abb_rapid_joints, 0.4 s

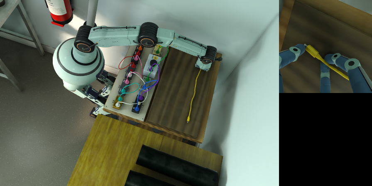R joints -8 50 46 18 67 97, 662 174 841, 7 32 -95, -8 -94 -32, 27, tips 0 -52 147, 7 3 146, -5 2 145. Torso joints 156. Base. Camera 441 -784 2196, -7 43 -90, 95 31 8
MoveAbsJ [-8.2,50.4,45.9,17.6,66.7,97.3], vmax, fine, tool0;
g_MoveTo 27.1;
Set_thumb [0.0,-52.0,146.8];
Set_index [7.2,2.7,145.5];
Set_middle [-4.7,1.8,145.5];
Set_torso [155.7];
Set_base [0.0,0.0,0.0];

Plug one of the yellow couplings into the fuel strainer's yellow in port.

MoveAbsJ [3.2,54.7,51.5,59.8,72.9,67.6], vmax, fine, tool0;
g_MoveTo 20.1;
Set_thumb [0.0,-44.6,146.3];
Set_index [8.6,4.4,146.4];
Set_middle [-8.2,5.0,146.2];
Set_base [-0.1,-0.2,0.0];
